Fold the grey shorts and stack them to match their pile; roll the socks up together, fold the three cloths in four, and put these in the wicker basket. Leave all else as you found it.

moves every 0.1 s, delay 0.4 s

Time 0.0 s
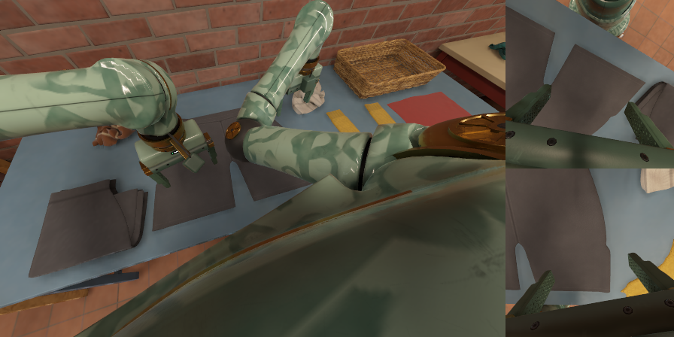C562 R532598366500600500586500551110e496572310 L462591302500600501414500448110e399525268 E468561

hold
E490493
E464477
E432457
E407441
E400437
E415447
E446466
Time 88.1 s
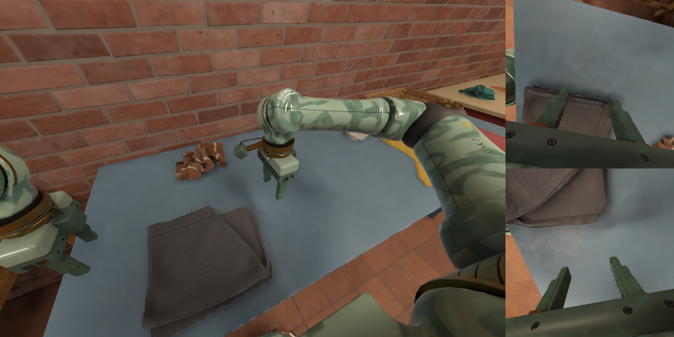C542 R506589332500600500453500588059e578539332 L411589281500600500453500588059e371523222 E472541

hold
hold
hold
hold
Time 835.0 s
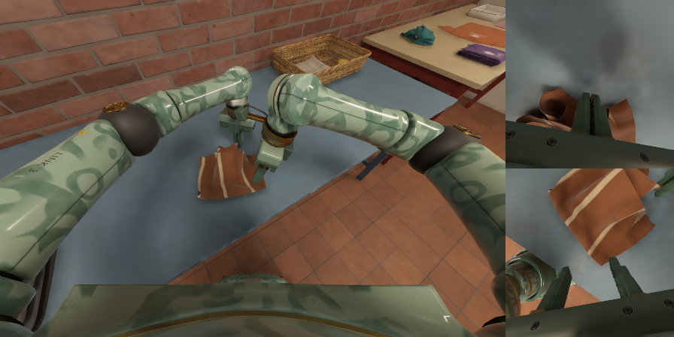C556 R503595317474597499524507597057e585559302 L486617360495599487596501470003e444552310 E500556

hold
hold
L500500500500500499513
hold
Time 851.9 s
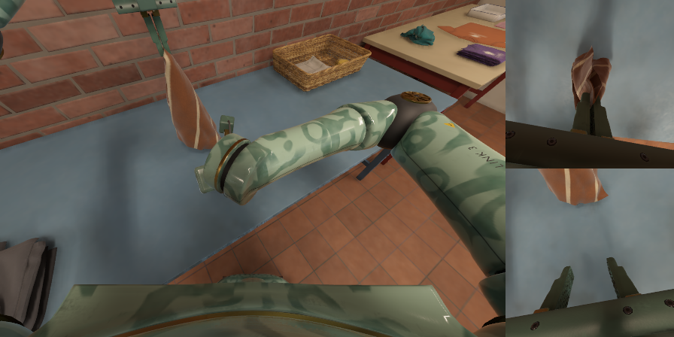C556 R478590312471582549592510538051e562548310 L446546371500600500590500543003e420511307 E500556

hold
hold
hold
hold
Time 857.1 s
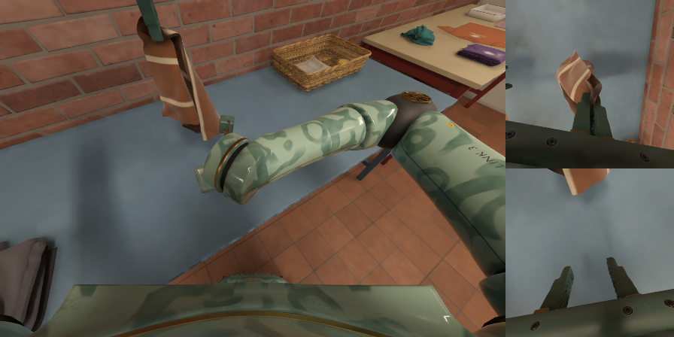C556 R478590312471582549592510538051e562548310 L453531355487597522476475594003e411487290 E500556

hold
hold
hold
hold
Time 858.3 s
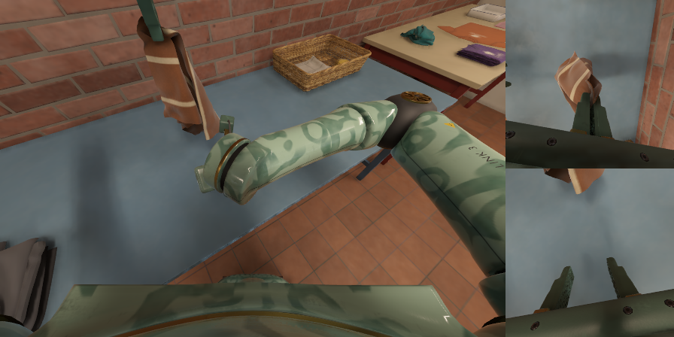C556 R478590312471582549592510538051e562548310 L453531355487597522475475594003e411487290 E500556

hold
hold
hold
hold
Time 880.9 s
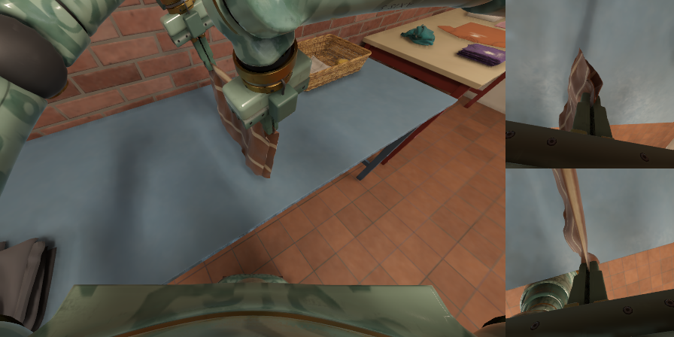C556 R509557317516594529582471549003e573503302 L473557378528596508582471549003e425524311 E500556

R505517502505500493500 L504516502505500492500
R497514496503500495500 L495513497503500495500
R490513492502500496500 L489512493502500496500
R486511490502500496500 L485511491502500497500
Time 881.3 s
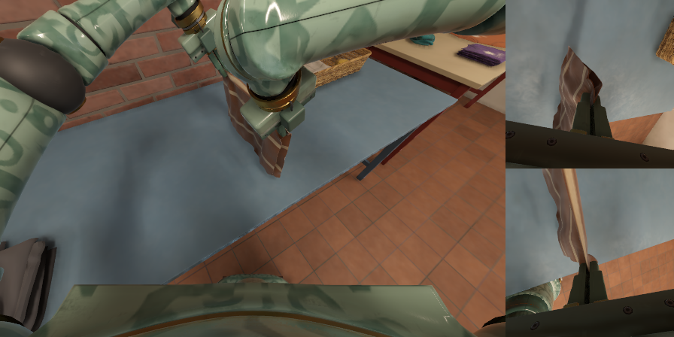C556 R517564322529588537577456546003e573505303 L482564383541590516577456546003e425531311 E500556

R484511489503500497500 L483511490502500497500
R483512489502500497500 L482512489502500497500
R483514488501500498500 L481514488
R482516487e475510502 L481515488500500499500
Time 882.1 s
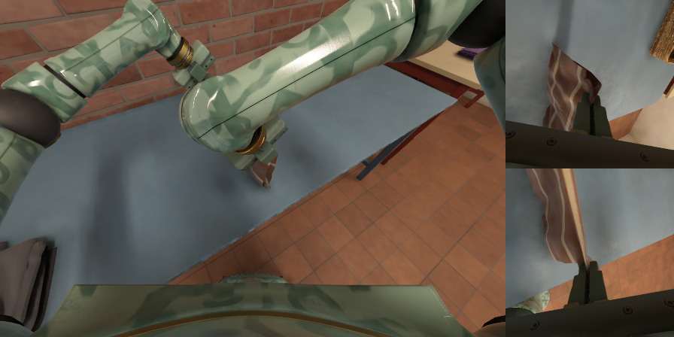C556 R509577317540581544570443542003e552508306 L473578378552582523571443541003e404545304 E500556

R483517488499500502500 L482516489499500502500
R483517488498500503500 L482517489498500503500
R484516489498500504500 L483517490498500503500
R485516489498500504500 L484516490498500504500
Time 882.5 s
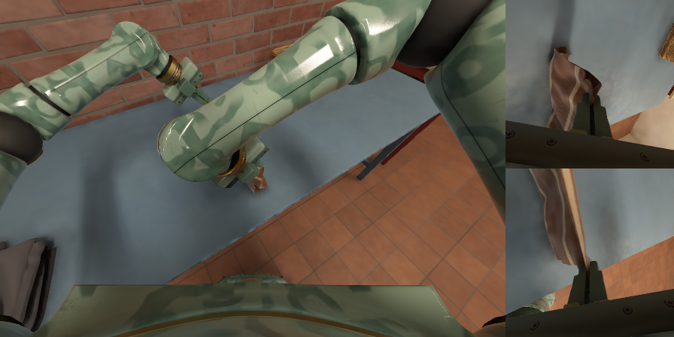C556 R501584313540581544570443542003e544512306 L466584373553582523571443542003e397548300 E500556

R485516489498500504500 L484515490498500504500
R485516489497500504500 L484515490498500504500
R485516489497500504500e492519500 L484516490498500504500
R485516489498500504500e493520500 L484516490497500504500
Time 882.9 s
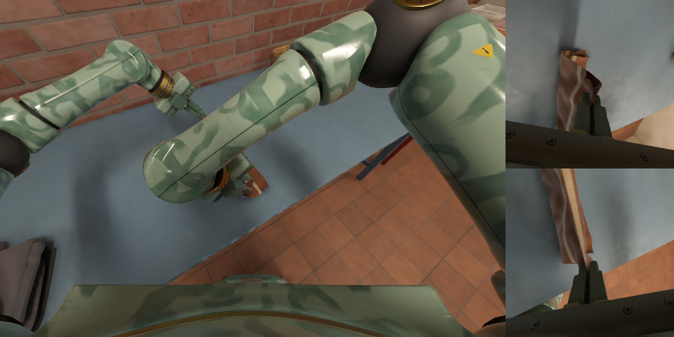C556 R493592308537583542573446543003e535519305 L457593368550584521573446543003e391552295 E500556

R484517489497500506500e494522500 L483517489496499506500
R483518488495499507500e498521501 L482518489496499508500
R483518488495499508500e500522501 L481518489495500508500
R482518487495500509500 L480518488495500508500
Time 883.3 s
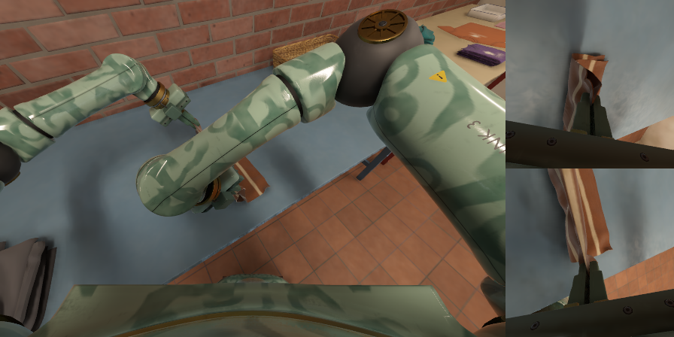C556 R487599305533586539575451544003e532524305 L452599365545587519575451544003e389553293 E500556

R481518487495500509500 L480518488495500508500
R481518487495500509500 L480518488495500509500
R481517487494500509500 L480517488494500510500
R481516487493500510500 L480516487494500511500
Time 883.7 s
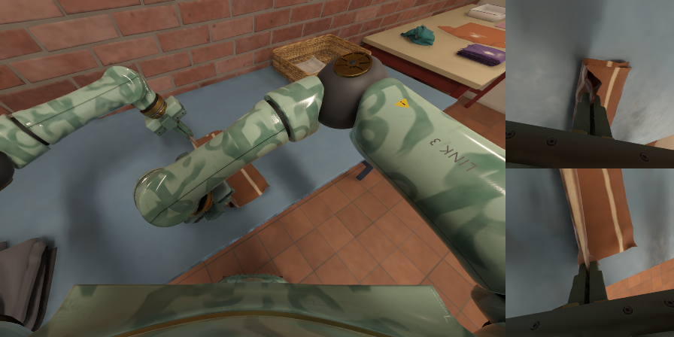C556 R480607300524591535579461547003e530534306 L444607361537592514579461547003e386553291 E500556

R481516487493500510500 L479515487494500511500
R482515487494500510500 L480514488494500510500
R488509492497500507500 L487508493496500506500
L495503497
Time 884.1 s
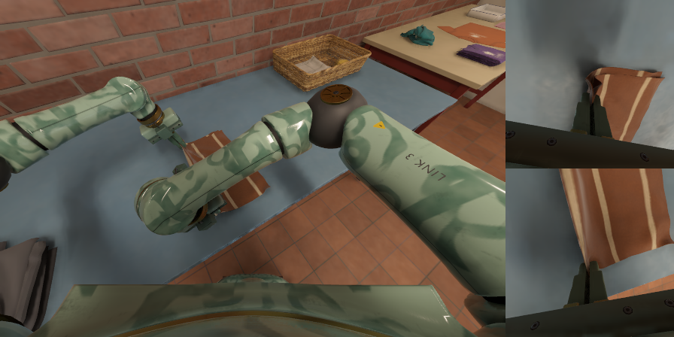C556 R472615295513595528583474549003e530543305 L436615356525596507583475549003e386554290 E500556

R500500498
hold
hold
hold
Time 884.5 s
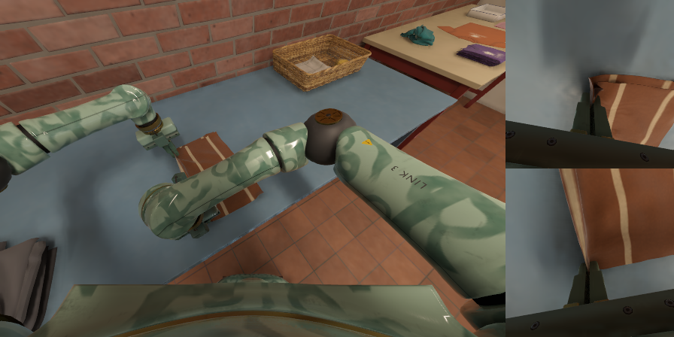C556 R465620291501598521585489551003e531552304 L429620352513599500586489550003e386554290 E500556

hold
R499501499498500502500 L499500498499500502500
R498502499497500503500 L499502497498500504500
R499502499 Le503496504
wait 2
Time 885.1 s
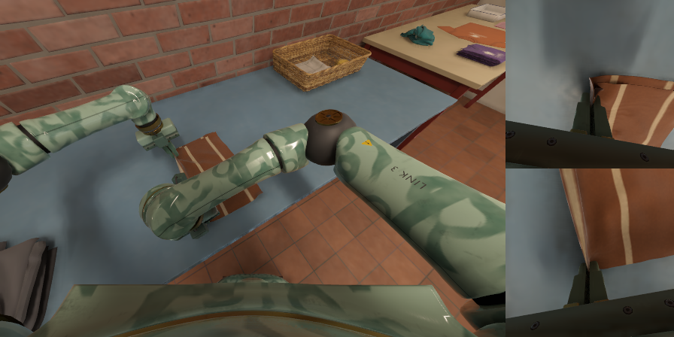C556 R464620291500598521585489551003e531552304 L429621352513599499586489550003e386554290 E500556

hold
hold
R500501500500500500513 L500499500500499500513
hold
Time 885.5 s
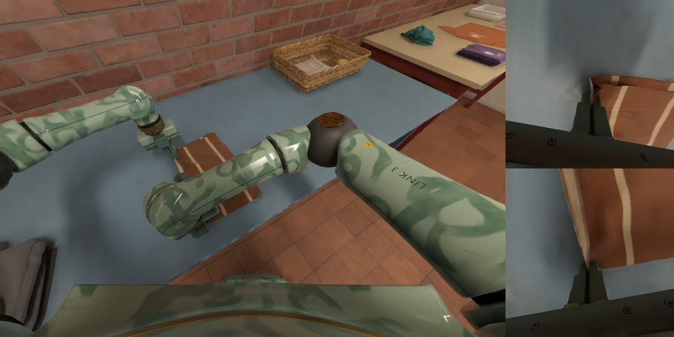C556 R464621291497598518586493551003e532553304 L428621351509600498586493550003e386553291 E500556

L500500500500500500500
hold
R501499500500501500516 L500499499500500500516
L500499499
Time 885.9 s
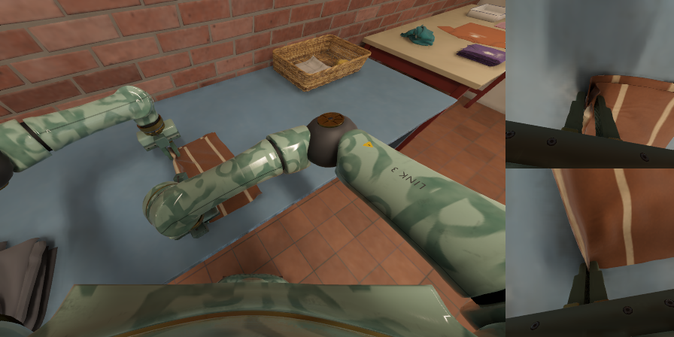C556 R464621291497598518585493551015e532553304 L428621351509600498586493551016e386553291 E500556

R500499500500500500516 L500499499500500500516
hold
hold
L500500500
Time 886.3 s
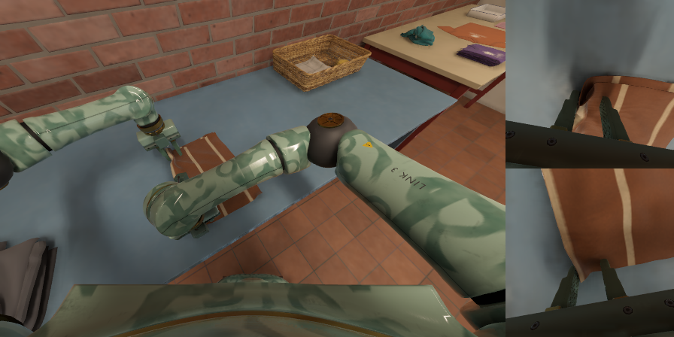C556 R464621291497598518586493551032e532554304 L428621351509600498586493551032e387553291 E500556

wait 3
R500486498500500500507 L499486499500500500507
R500474497500499500509e500486504 L498473500500500500509
R501472499499494500500 L498472500500499501500
R504477503498488500500 L500479499499498502500
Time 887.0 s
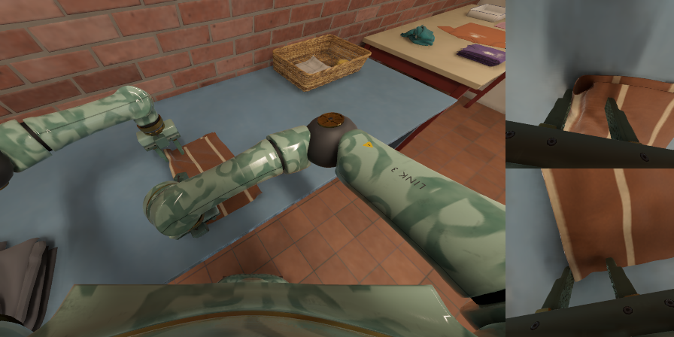C556 R464621291497598518586493551048e532554304 L428621351509600497586493551048e387553291 E500556

R508481507497486500500 L503483499498498502500
R512483510496486500503 L505485498498498502504
R515484511496486500500 L505487498499498502500
R517486513497486500500 L506488498499498502500
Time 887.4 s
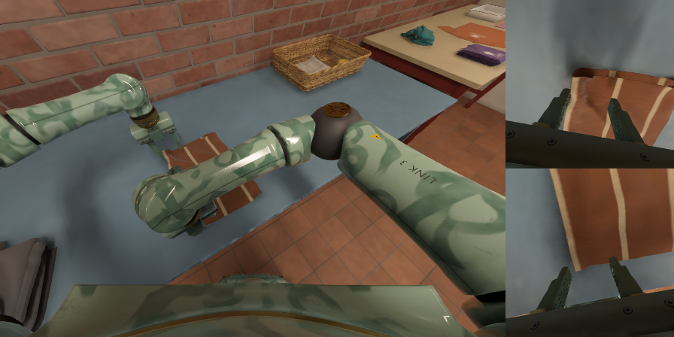C556 R464613290497598517584493554057e533549305 L428613351509600498585493552057e385549291 E500556

R518489514497485500500 L506490498498498502500
R519491514497485500503 L507491498499498502500
R519493514498486500500 L507493498500498502500
R520494514499486499500 L507493498500498501503
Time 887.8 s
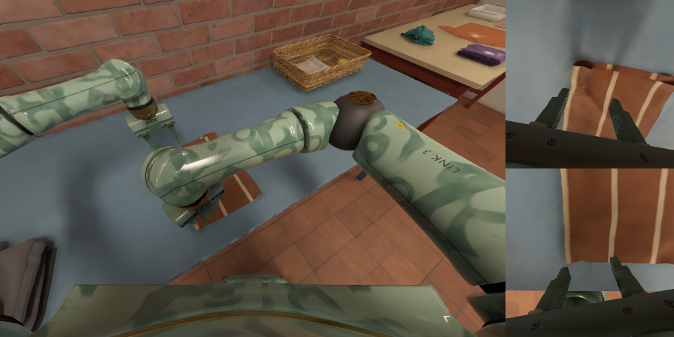C556 R469605294493599511571497571060e542546308 L429606350506600496584497554061e386546292 E500556

R520495514500486498500 L508493498500498500500
R521495515500486498500e521504499 L509494498500497500500
R523495516500485498500 L509494498501497501500
R525496516500486498503 L510494497
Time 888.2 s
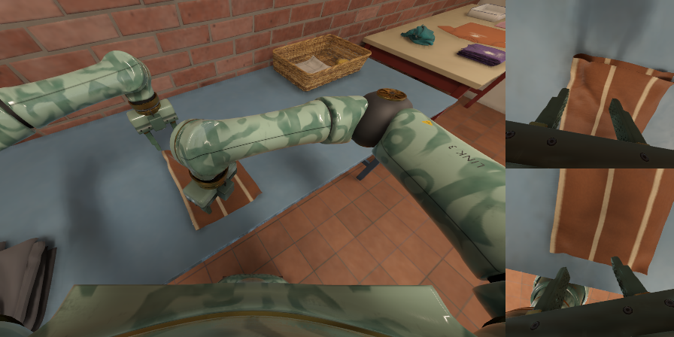C556 R477601300491599505553500585063e553547310 L432603350503600495582500557061e387543294 E500556

R526496517500486499500 L511494497501498501500
R526496517500485499500 L511494497501498501503
R527496518501485498500 L512494497500498500500
R529496519501486498500 L512495497500498500500
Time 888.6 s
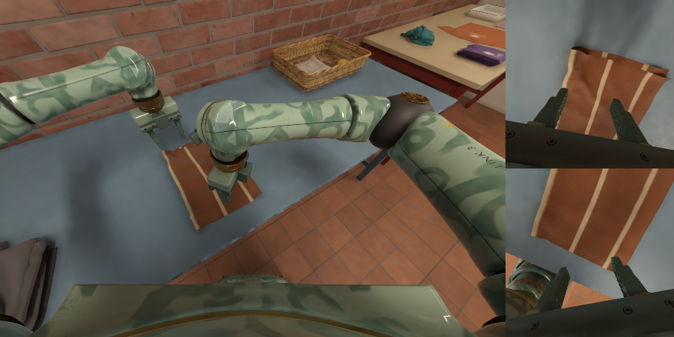C556 R488599308493600503531499595064e565549309 L436600349503600496580500561064e389542295 E500556

R530496520500486498500 L513495497501498501500
R531497520500486498500e523506493 L514496497501498501500
R532498520500486499500 L514496497501498500500
R534498521500485499503 L514496496501498500500
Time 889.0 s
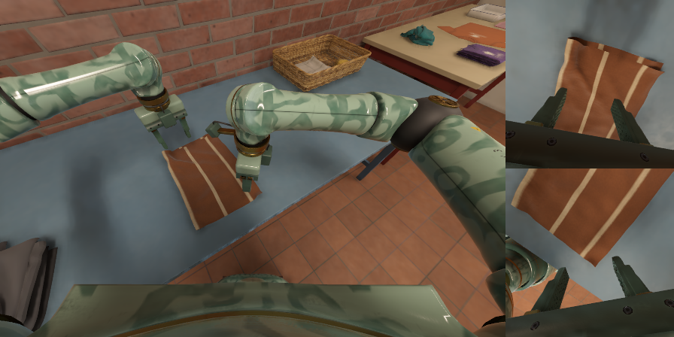C556 R498597315494600502512499599066e573549308 L440598348502600497578501563067e390540296 E500556

R534498522500485498500 L515496496500498501500
R535498523500486498500 L516497496500498501503
R537498524500486498500 L517498496501498500500
R538498524501485498500 L517498496501498500500
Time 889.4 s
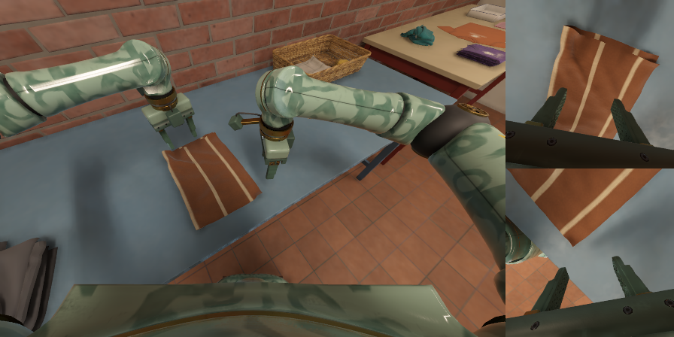C556 R512596323496600501490499600066e583551305 L446596347501600498576500565067e392539298 E500556

R539499524501485499500 L517498496501498501500
R537500522500487499500 L517499496500498501500
R523500514500492499500 L511499497
R508499505
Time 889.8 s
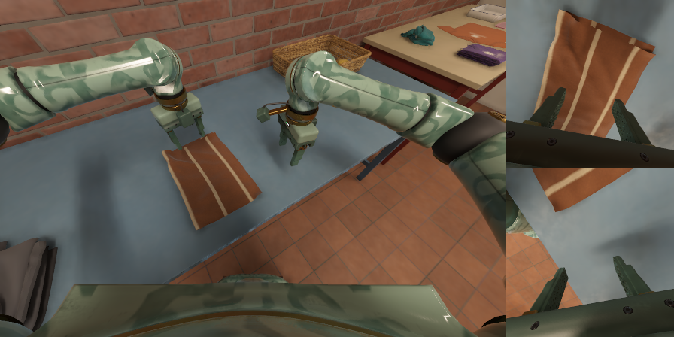C556 R527595333498600500469500595069e592552301 L453595345500600499574500567070e396538300 E500556

hold
hold
hold
hold
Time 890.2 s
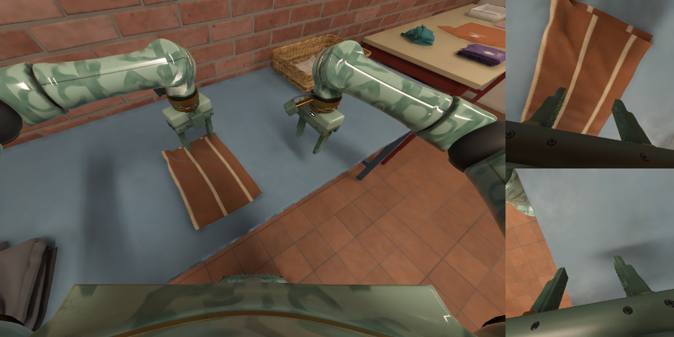C556 R542595342499600499452500588069e598553298 L459595344499600499572501569070e400537303 E500556

B501499502
B503497510
B507494520
B511490530
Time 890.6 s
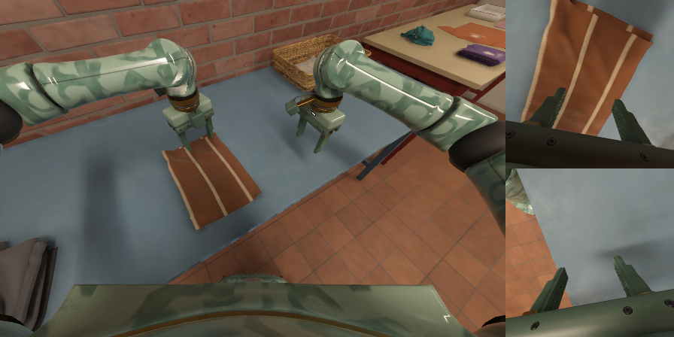C556 R542595342500600500452500587069e598553298 L459595344499600499572501569070e400537303 E500556

B514487540
B516485548
B519483554
B521481559
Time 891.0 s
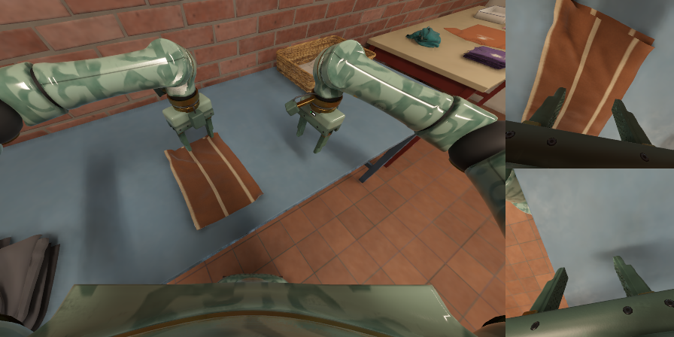C556 R542595342500600500452500588069e598553300 L459595344499600499572501569070e399537303 E500556

B523480564
B523480564
B523480564
B522481563
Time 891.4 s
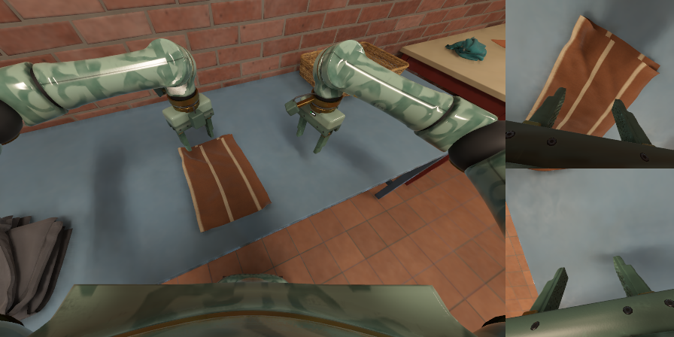C556 R542595342500600500452500588069e598553298 L459595344500600499572501569070e400537303 E500556

B520483558
B518484552
B516486544
B513488537
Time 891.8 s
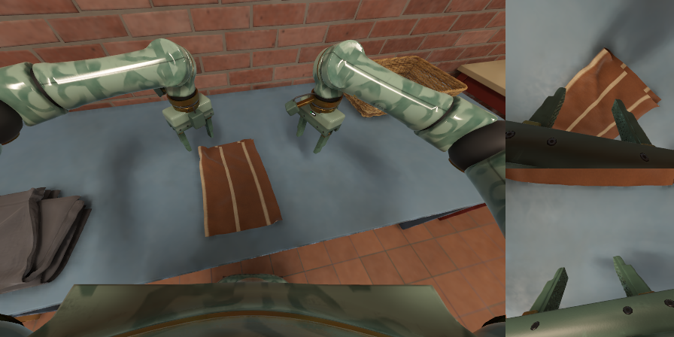C556 R542595342500600500452500588069e598553298 L459595344500600499572501569070e400537303 E500556

B509491527
B506494517
L500499499501500500500
hold
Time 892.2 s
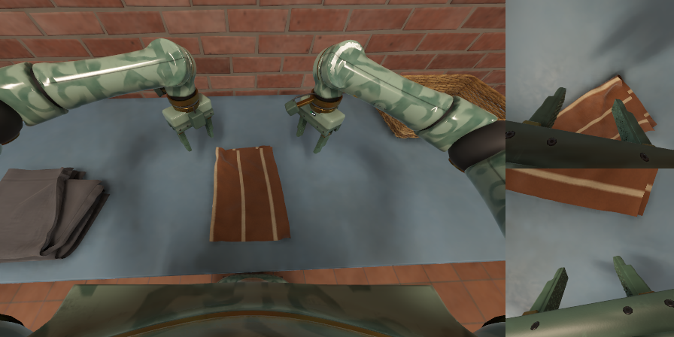C556 R542595342500600500452500588069e598553298 L459595344500600499572501569070e400537303 E500556

hold
hold
hold
R491507507500497500500 L508507506
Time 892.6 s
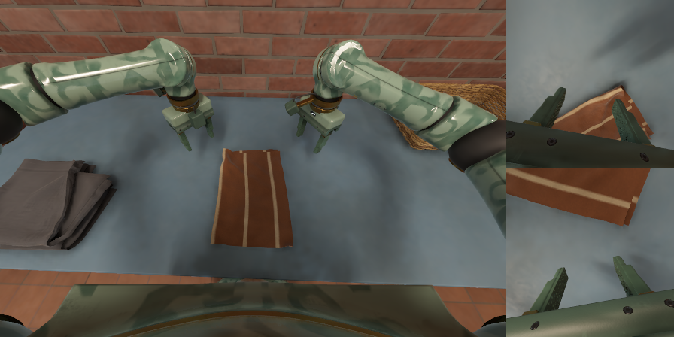C556 R542595342500600500452500588069e598553298 L459595344500600500572500569070e400537303 E500556

R482513513500493500500 L516513512
R477517517500492500500 L520517516500501500500
R477516517501492500497 L519516516500501500497
R477516516501492500497 L519516514
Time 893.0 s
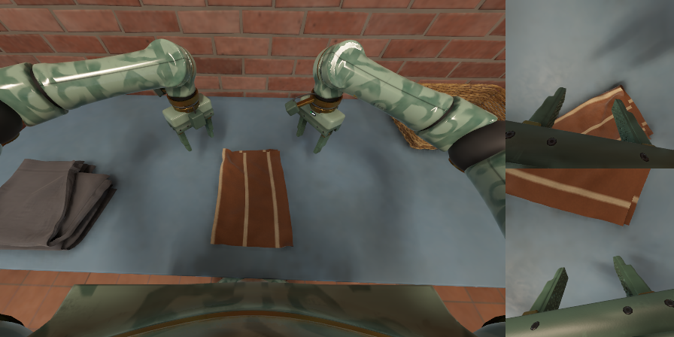C556 R542595342500600500452500588069e598553298 L459595344500600500572500569070e400537303 E500556

R478516516501492500500 L519516514501501499497
R478516517501492500500 L520516515
R479515516501493500500 L518515514
R487509509501495500500 L511509508
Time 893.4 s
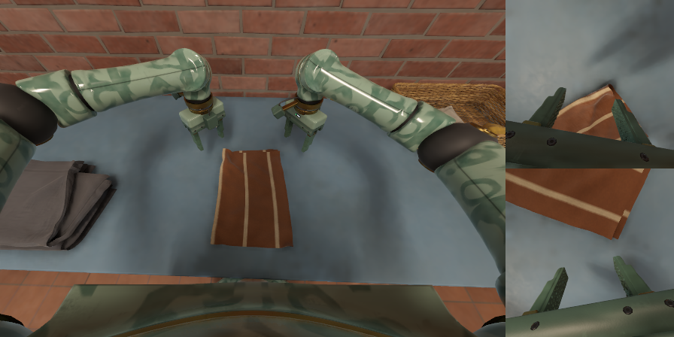C556 R533602349500600499443501582068e587558302 L467602350499600499573501569069e409541307 E500556

L504503503
hold
R500499500
hold
